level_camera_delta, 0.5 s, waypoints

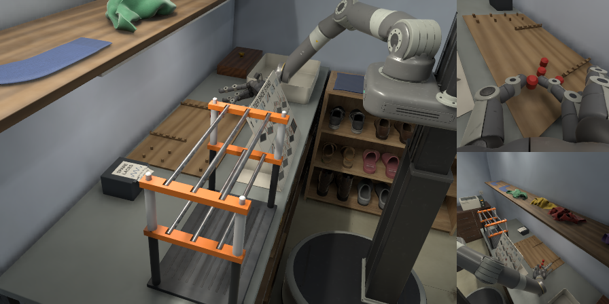R 76 765 1553, -77 44 -47, -56 -12 82, 19, tips 0 -23 175, 30 109 170, 0 19 178, -30 108 170. Base. Camera 820, 3 54 84, 100 -5 0

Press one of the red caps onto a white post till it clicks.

R500486500500500500485t500504498i500500501m500494498r500500499 B500500500
